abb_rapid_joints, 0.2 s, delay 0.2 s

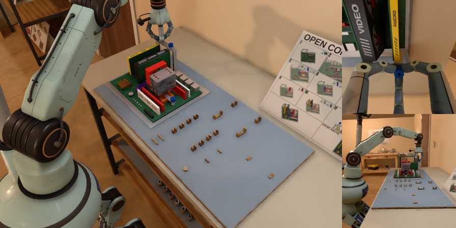R joints -25 40 54 -4 76 -32, 562 266 122, 1 0 -100, 52 85 1, 14, tips 0 -15 131, 14 7 132, -13 7 131. Torso joints 208. Base. Camera -37 -581 726, 42 56 -71, 78 -63 -4
MoveAbsJ [-25.4,40.1,54.1,-4.4,76.2,-32.5], vmax, fine, tool0;
g_MoveTo 14.3;
Set_thumb [0.0,-15.1,131.0];
Set_index [13.8,7.2,132.0];
Set_middle [-13.0,7.2,131.1];
Set_torso [208.4];
Set_base [0.0,0.0,0.0];

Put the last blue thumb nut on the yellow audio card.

MoveAbsJ [-25.3,40.5,53.5,-4.4,76.7,18.3], vmax, fine, tool0;
g_MoveTo 0.6;
Set_thumb [0.0,-11.4,129.0];
Set_index [7.4,4.1,128.7];
Set_middle [-6.2,2.3,126.5];
Set_base [-0.1,-0.2,0.0];
